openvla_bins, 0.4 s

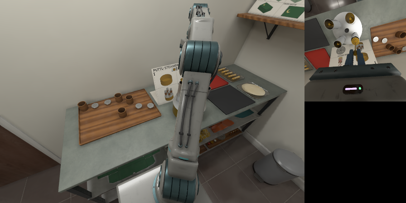R 205 -233 688, 0 71 70, -96 19 -19, 11. Base. Head -23 44. Camera 1544, 0 -71 -70

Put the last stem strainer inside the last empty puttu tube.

128 144 144 128 128 128 0 128 128 128 128 128
